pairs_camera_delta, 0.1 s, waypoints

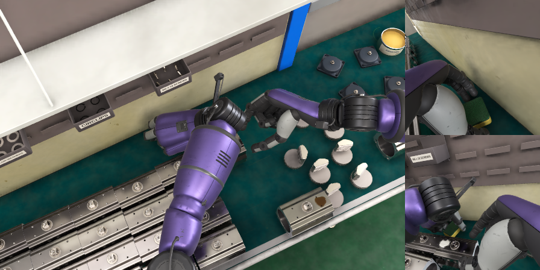R 151 0 1251, -61 59 53, -43 -80 41, 34, tips 26 40 218, 27 123 219, 11 76 130, -17 70 116, -37 68 104. L -96 -16 1429, -4 15 99, 99 -13 6, 90, tips 26 -24 217, 41 -140 219, 11 -140 219, -17 -71 115, -37 -68 104. Camera 1322, -3 -42 -91

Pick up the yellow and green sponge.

R: position x=+0 y=+0 z=+1 rotation rx=-0.3 ry=-0.1 rz=+0.2 grip=-1 thumb thumb_x=+0 thumb_y=+0 thumb_z=+0 index index_x=+0 index_y=+0 index_z=+0 middle middle_x=+0 middle_y=+0 middle_z=+0 ring ring_x=+0 ring_y=+0 ring_z=+0 little little_x=+0 little_y=+0 little_z=+0 | L: position x=+1 y=+0 z=+1 rotation rx=+0.4 ry=+0.5 rz=+0.6 grip=-1 thumb thumb_x=+0 thumb_y=+0 thumb_z=+0 index index_x=+0 index_y=+0 index_z=+0 middle middle_x=+0 middle_y=+0 middle_z=+0 little little_x=+0 little_y=+0 little_z=+0
